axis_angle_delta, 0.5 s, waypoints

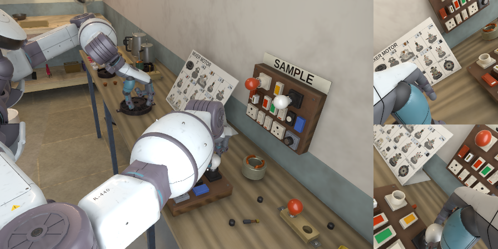R 717 -336 117, -1 1 -100, 90 43 0, 22, tips 21 29 153, 22 87 154, 9 55 79. L 586 17 172, 0 0 -100, -100 -1 0, 31, tips 21 -23 153, 21 -93 155, 9 -55 93. Camera 314 -902 686, 39 74 -54, 90 -44 4

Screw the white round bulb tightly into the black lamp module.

right position: 0.1 -0.1 -0.7; rotation: -0.01 0.00 -1.00 46.0; gripper: 0.6; thumb: 0.2 2.2 -0.6; index: 0.3 -2.3 -0.6; middle: 0.0 0.0 -0.1
left position: 0.1 -0.1 -0.1; rotation: 0.84 0.51 -0.20 0.1; gripper: 3.1; thumb: 0.0 0.1 0.0; index: 0.0 0.0 0.0; middle: 0.0 0.0 0.0
